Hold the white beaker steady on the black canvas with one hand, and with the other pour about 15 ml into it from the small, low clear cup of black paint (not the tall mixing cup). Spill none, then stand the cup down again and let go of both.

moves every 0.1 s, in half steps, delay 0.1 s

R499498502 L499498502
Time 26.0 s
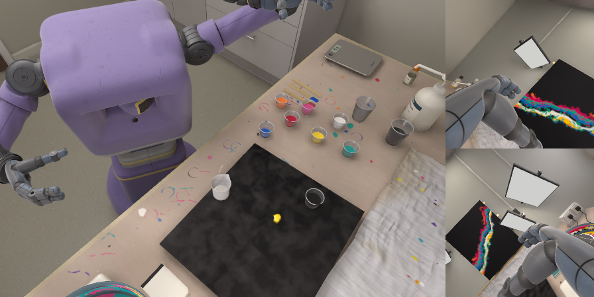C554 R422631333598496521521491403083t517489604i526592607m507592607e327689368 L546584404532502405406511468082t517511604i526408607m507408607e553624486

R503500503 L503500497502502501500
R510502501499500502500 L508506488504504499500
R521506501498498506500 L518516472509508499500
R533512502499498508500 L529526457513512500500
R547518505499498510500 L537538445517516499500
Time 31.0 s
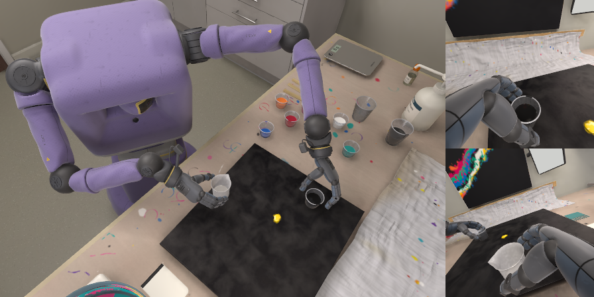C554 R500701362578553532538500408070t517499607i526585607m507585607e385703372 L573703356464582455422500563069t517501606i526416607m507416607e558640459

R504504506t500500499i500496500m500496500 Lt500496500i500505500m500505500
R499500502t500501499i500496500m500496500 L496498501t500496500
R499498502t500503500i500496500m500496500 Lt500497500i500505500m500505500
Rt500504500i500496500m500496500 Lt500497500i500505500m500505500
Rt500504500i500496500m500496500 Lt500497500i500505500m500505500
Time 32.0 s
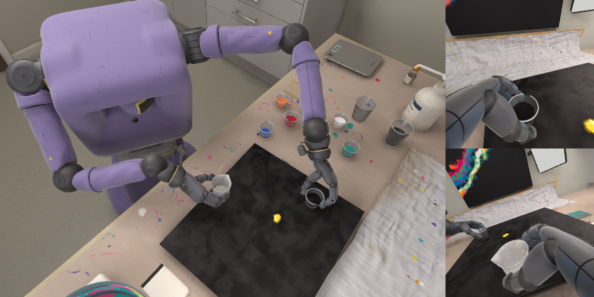C554 R501702363578553532538500408051t517507606i526573607m507573607e386703373 L573704355464582455422500563046t517492606i526430607m507430607e558640458

Rt500499500i500500499m500495500 Lt500497500i500505500m500505500
Rt500501500i500499500m500500499 Lt500496500i500505500m500505500
Rt500506500i500497500m500499500 Lt500501500i500499500m500505500
Ri500497500 Lm500506500
Rm500498500 L496494501
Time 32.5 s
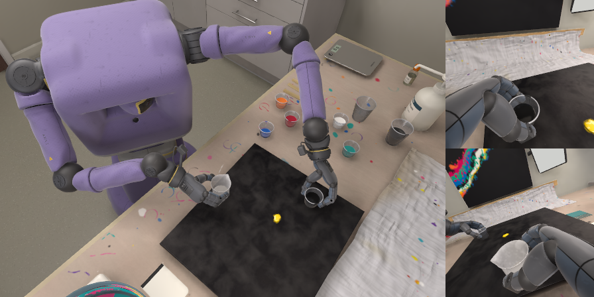C554 R501702363578553532538500408049t517507606i526572607m507572607e386703373 L573704355464582455422500563042t517493606i526434607m507434607e558640458

Ri500496499m500497499 L496488501
L491478501
L486466504m500506500
L473454504500504500500
L456444505500510500500t500496500i500503499m500502499
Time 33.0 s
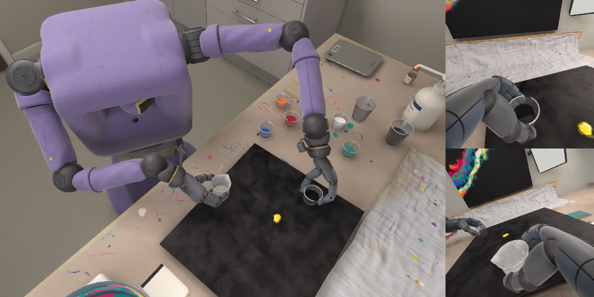C554 R501702363578553532538500408048t517507606i526571606m507571606e386703373 L570698355463582456423500564042t517493606i526435607m507435607e558638461

L441444506500518500500t500494500i500504499m500503499
L433452505500528500500m500502499e501498511
L433462505500534500500e502506507
L437472505500534500500t501494500m500502500
R497496501 L442478504499534497500
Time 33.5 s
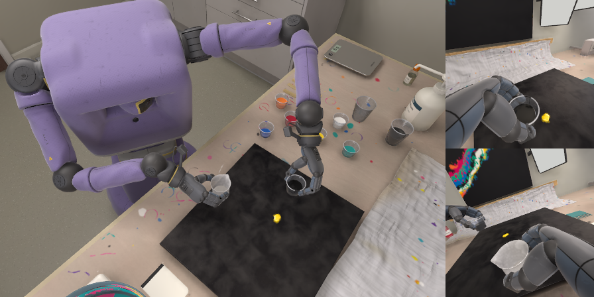C554 R501702363578553532538500408048t517507606i526571606m507571606e386703373 L553687356454582466441500581040t516492606i526436607m507436607e558637465

L442480504497536495500
L444484505498536493500
L446486505499534491500
L444486505498532487500
L442488504496532486500
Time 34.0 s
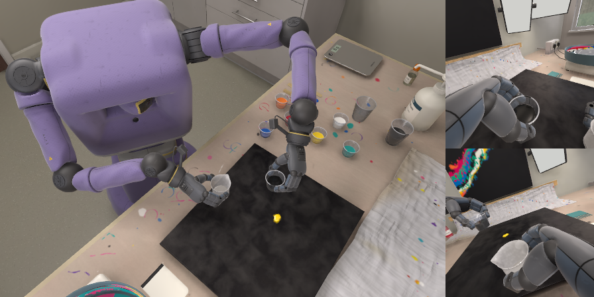C554 R501702363578553532538500408048t517507606i526571606m507571606e386703373 L539684357452586481471505595040t516492606i526436607m507436607e558637463

L440490503497532484500
L435492506499530483500
L430492507499526478500
L424494507496522475500
L429498506494514475500
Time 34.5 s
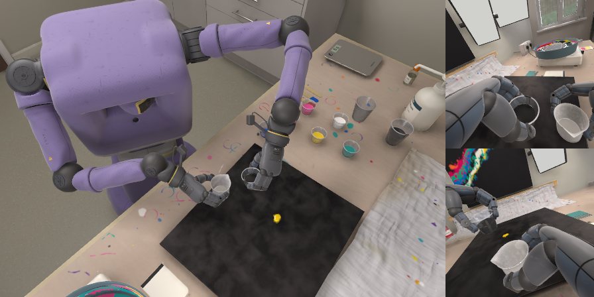C554 R501702363578553532538500408048t517507606i526571606m507571606e386703373 L521683359465593490498510600040t516492606i526436607m507436607e556632458

L437500506495506477500e483466473
L452500505495502484500e486474479
L469502505495500490500
L480498504
hold
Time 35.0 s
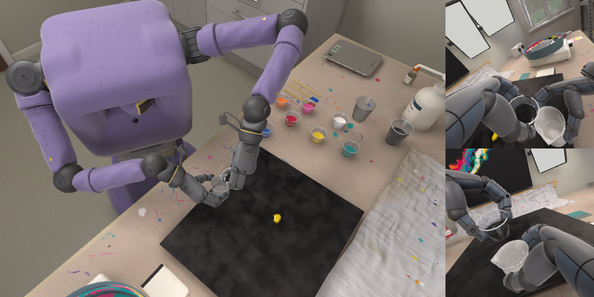C554 R501701363578553532538500408048t517507606i526571606m507571606e386703373 L510684360478597487502514599040t516492606i526436607m507436607e553626454

hold
hold
L497498501501500498500
hold
Lt502495499i500504499
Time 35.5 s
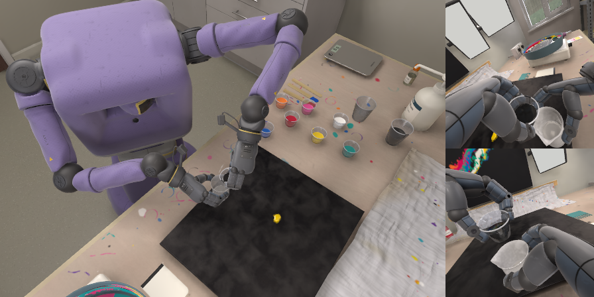C554 R501701363578553532538500408048t517507606i526571606m507571606e386703373 L510684359478597487503514599040t516492606i526436607m507436607e553625454

hold
hold
hold
hold
hold
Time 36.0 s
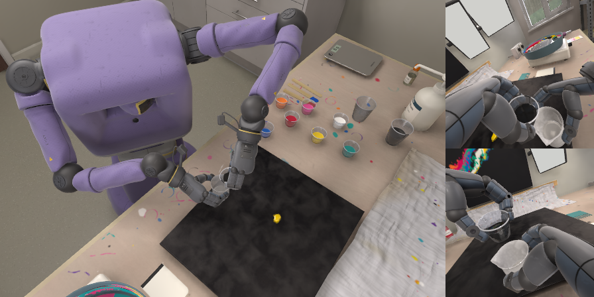C554 R501702363578553532538500408048t517507606i526571606m507571606e386703373 L510684359478597487503514599040t517492605i526436607m507436607e553625454

hold
hold
hold
L497496503497500495500
L495496503497500491500
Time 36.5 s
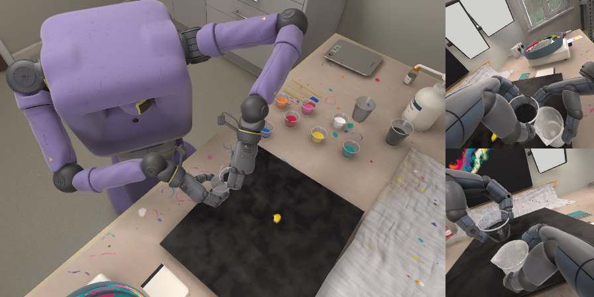C554 R501702363578553532538500408048t517507606i526571606m507571606e386703373 L510684360479597487503514599040t517492605i526436607m507436607e553625454

L493496502496500482500
L491496503492500474500
Rt502505500i500497500m500498500 L488496504489500471500
L488496504487500468500
L488498504488500467500
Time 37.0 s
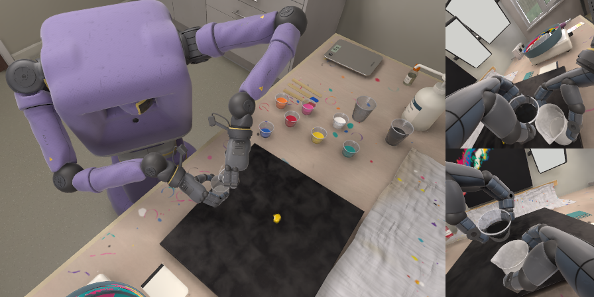C554 R501702363578553532538500408049t518507606i526571606m507571606e386703373 L509684360503598479507521598040t517492605i526436607m507436607e551623451

L486498504488500467500
L486498504488500467500
L488500504488500467500
L489502507488502467500
Rt499505500 L490502505489502469500
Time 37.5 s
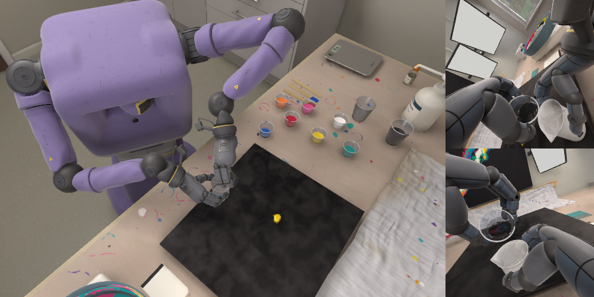C554 R501702363578553532538500408049t518507606i526571607m507571607e386703373 L507684360532589468515529595040t517492605i526436607m507436607e548620444

L490502505490500472500
L490502505490500473500e489508465
L492500504492500479500e497522472
L495498503496500486500
hold
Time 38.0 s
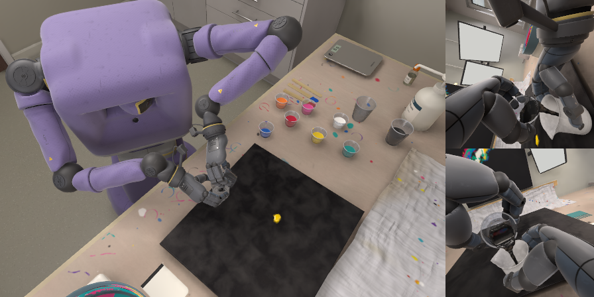C554 R501702363578553532538500408049t517507606i526571607m507571607e386703373 L506685361550577461522532592040t517492605i526436607m507436607e546622437

L495496503499500497500
hold
L499498502499500502500
L500498500503500505500
L502496501503500509500
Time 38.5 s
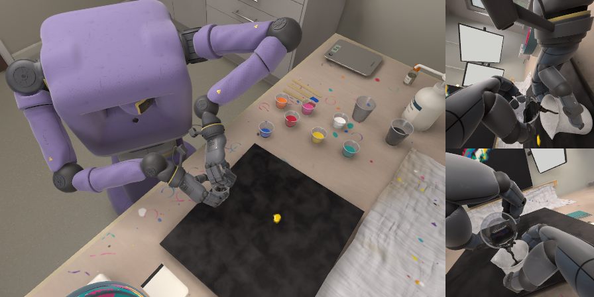C554 R501702363578553532538500408049t517507606i526571607m507571607e386703373 L506685361550578462522532592040t517492605i526436607m507436607e546622437

L503494499505500516500t500495501
L507492498509500524500
L507490498511500529500
L506492500512500533500
L505492497512500533500
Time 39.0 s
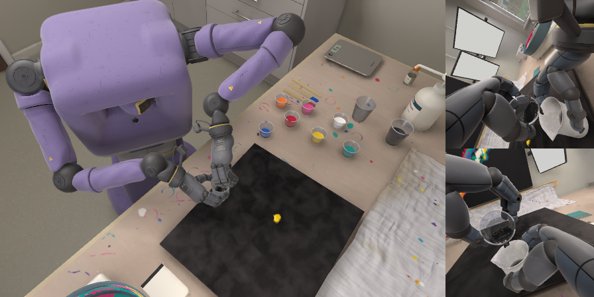C554 R501702363578553532538500408049t517507606i526571607m507571607e386703373 L507684361530590469515528595040t517492606i526436607m507436607e550623445

L505492497512500533500
L504494499513500532500
L504496499513498532500
L504496499510498533500
L504498499510500533500
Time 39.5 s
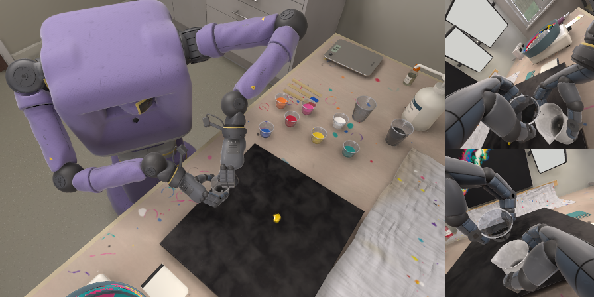C554 R501702363578553532538500408049t517507606i526571607m507571607e386703373 L508683360500598480506520598040t517492606i526436607m507436607e552625451

L504500499512500533500
L504500499513500532500
L503500499513500532500
L502502501512500533500
L502502501512500533500
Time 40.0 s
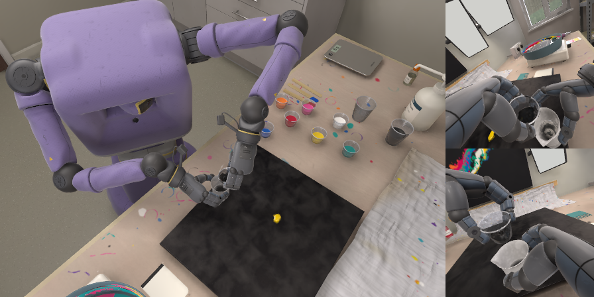C554 R501702363578553532538500408049t517507606i526571607m507571607e386703373 L509684360469595491502510599040t517492606i526436607m507436607e554628453

Rt502505500 L501502503511500531500
L499502502511500531500
L497502501510500528500
L497502501508500520500
L497500503504500512500
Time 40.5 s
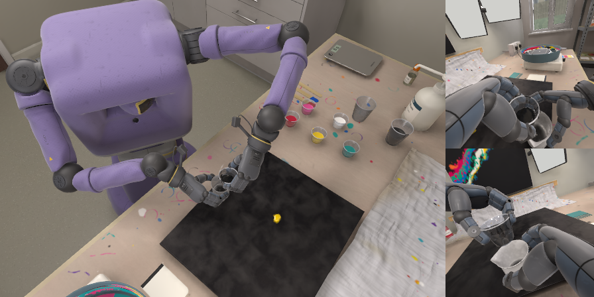C554 R501702363578553532538500408049t518507606i526571607m507571607e386703373 L509685360446584499500501600040t517492606i526436607m507436607e557636454

L497500503
hold
L497496501500500500500
Rt500505500
hold
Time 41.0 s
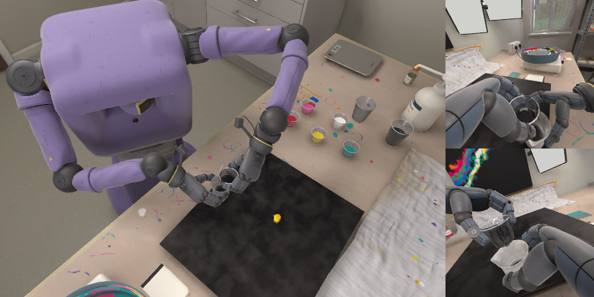C554 R501702363578553532538500408049t518507606i526571607m507571607e386703373 L509686360443582500500500600040t517492606i526436607m507436607e557637454

hold
hold
hold
hold
hold
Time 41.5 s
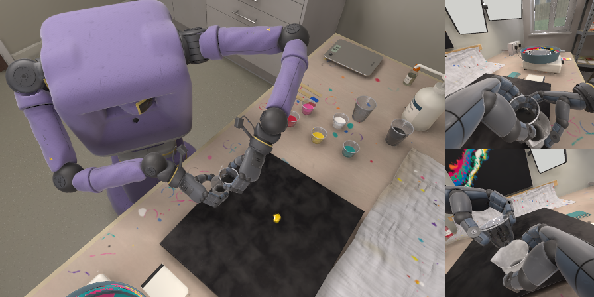C554 R501702363578553532538500408049t518507606i526571607m507571607e386703373 L509686360443582500500500600040t517492606i526436607m507436607e557637454

hold
hold
hold
hold
hold
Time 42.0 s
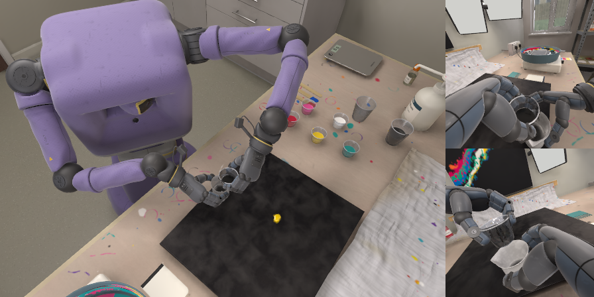C554 R501702363578553532538500408049t518507606i526571607m507571607e386703373 L509686360443582500500500600040t517492606i526436607m507436607e557637454

hold
hold
Rt499505500 L506496500
L519494500501498503500
L538492500
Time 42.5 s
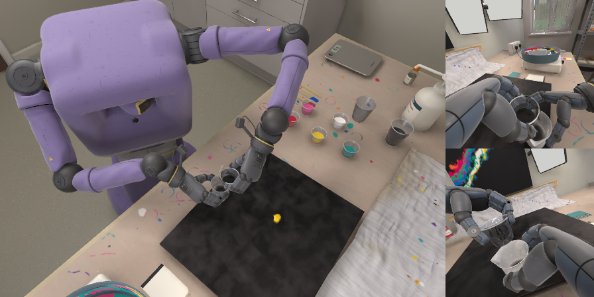C554 R501702363578553532538500408049t517507606i526571607m507571607e386703373 L511685360443582500499500600040t517492606i526436607m507436607e557638454

L555492499500496500500
L570494498500486500500
L577496498500476500500
L575498497501470498500
L566500497501466498500
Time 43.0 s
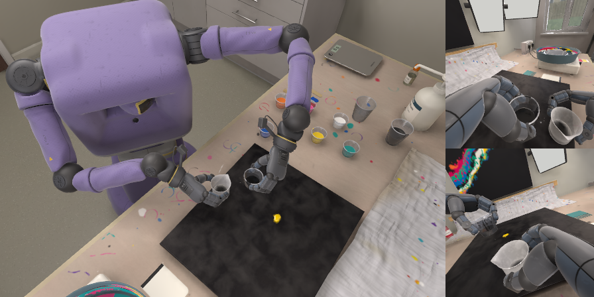C554 R501702363578553532538500408049t516507606i526571607m507571607e386703373 L530685358443582491484499599040t517492606i526436607m507436607e558640460

L562502497499464497500
L557504500498464499500
L552506500500464500500
L551508500501464498500
L551510498501464498500
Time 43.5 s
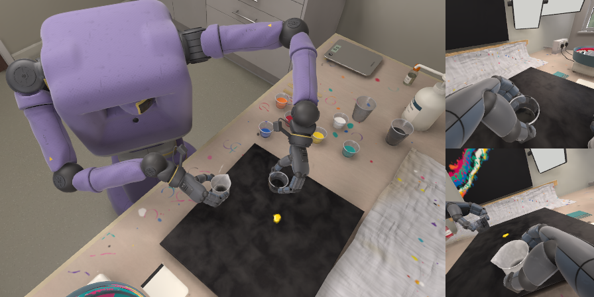C554 R501702363578553532538500408049t516507606i526571607m507571607e386703373 L547687357450582472451500587040t516492606i526436607m507436607e558638465

Rt502505500 L553512499500466500500
L558518498500464500500e499496491
L561524499501464498500
L561534499500470500500
L560540497500476500500
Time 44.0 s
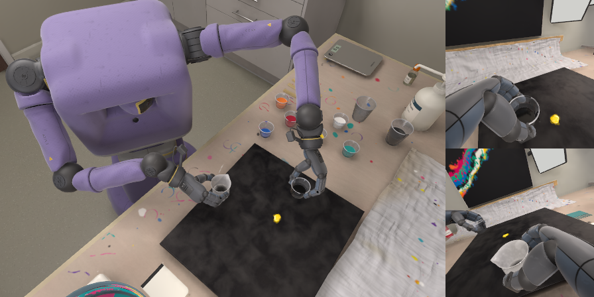C554 R501702363578553532538500408049t517507606i526571607m507571607e386703373 L564694356461582458426500568040t517492606i526436607m507436607e558637463

L545542498500486500500
L530538499
L514530502501498498500
L504520501
L497510501
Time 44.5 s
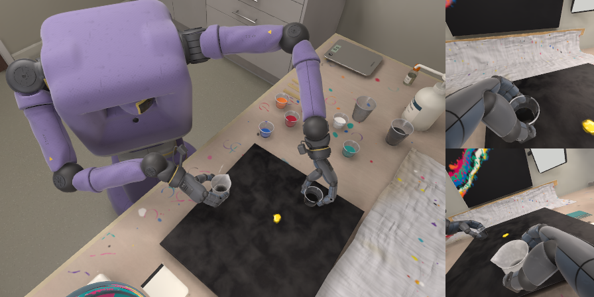C554 R501702363578553532538500408049t518507606i526571607m507571607e386703373 L572704355464582456422500563040t517492606i526436607m507436607e558640459

L497504501
hold
Rt500505500
hold
hold
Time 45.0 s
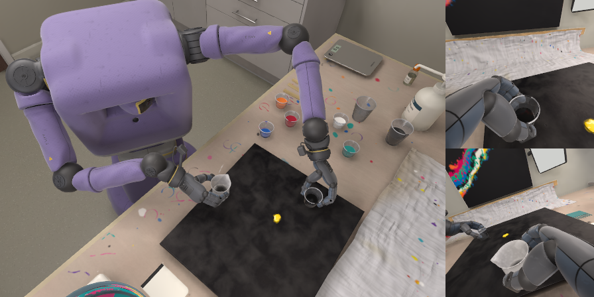C554 R501702363578553532538500408049t517507606i526571607m507571607e386703373 L573704355464582456422500563040t517492606i526436607m507436607e558640458

Rt500504500i500497500 L497502503500500500500i500503499
Rt500502500i500499500m500499500 Lt500498500i500501500m500501500
Rt500499500i500501500m500501500 Lt500501500i500499500m500499500
Rt500497500i500503500m500503500 Lt500503500i500497500m500497500
Rt500495500i500505500m500505500 Lt500505500i500495500m500495500
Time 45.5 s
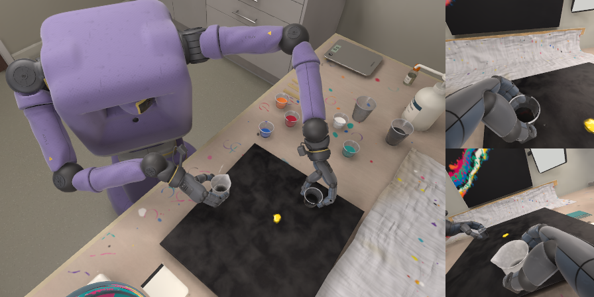C554 R501702363578553532538500408052t517505606i526573607m507573607e386703373 L573705355464582456422500563043t517493606i526435607m507435607e558640458

Rt500490500i500511500m500510500 Lt500511500i500484500m500485500
Rt500493500m500509500 Lt500506500i500487500
Ri500506500 Lt499501500
Rt500497500i500505500m500505500 L497494503t499502499i500493499m500493499
R492494499t500492498i500509500m500509500 L499490504t500510498i500487500m500487500
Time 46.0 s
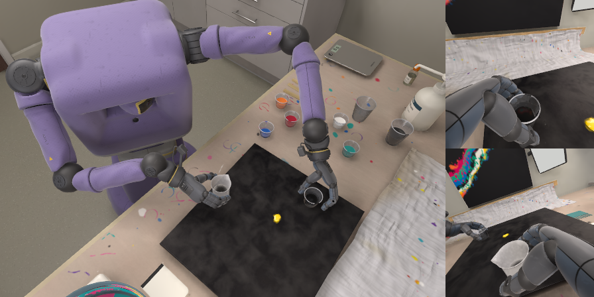C554 R501701363578553532538500408072t517496606i526584607m507584607e386703373 L573705355464582456422500563065t517501606i526420607m507420607e558640458

R486490498 L500486506
R479482493 L504478512
R472472491 L507468517
R464458488 L510454520
R456448486 L513444523
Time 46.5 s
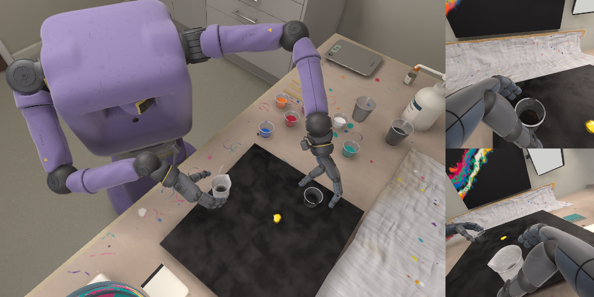C554 R495696360578553532538500408083t517489604i526591607m507591607e381701369 L575698359464582456422500563082t517511604i526408607m507408607e559640464

R458440486 L515438524
R465438486e474458464 L514436521
R472442491e478454465 L511444518
R475452492e485466476 L506454513
R482466496e492482487 L503466509
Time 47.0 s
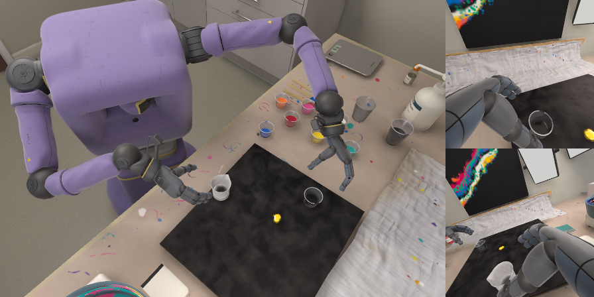C554 R487681357578553532538500408083t517489604i526591607m507591607e375692361 L579684364464582456422500563082t517511604i526408607m507408607e559639471

R491476497e498488493 L502476507
R496484501501500498500e499494496 L501486504
Re500498500
hold
hold
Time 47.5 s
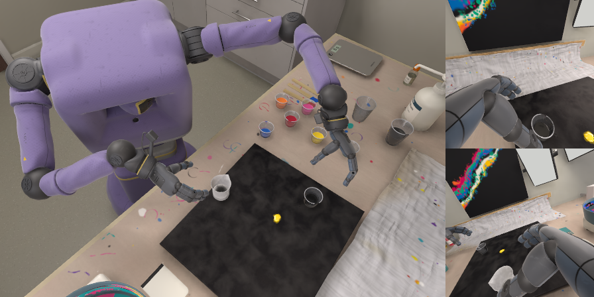C554 R486678356579553532538500408083t517489604i526591607m507591607e375690360 L580681364464582456422500563082t517511604i526408607m507408607e559639472

hold
hold
hold
hold
hold
